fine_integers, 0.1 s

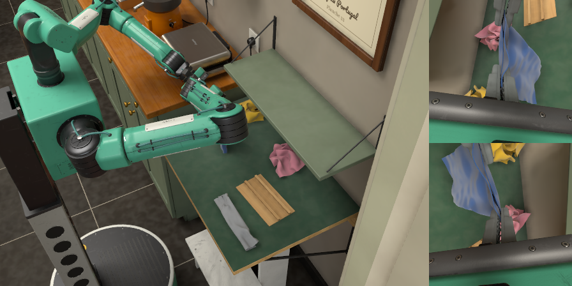R 611 -8 250, 61 14 -78, 79 0 61, 3. L 612 80 235, 46 -67 -58, -79 -1 -61, 3. Base. Camera 25 -1251 1504, 28 63 -72, 89 -45 -5
61146,-783,24984,18414,19290,7823,326,61228,7995,23517,16781,-21720,14085,266,0,0,0

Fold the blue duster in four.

61423,-786,24196,18336,19249,7828,345,61414,8005,22759,16973,-22286,13952,0,3,1,0
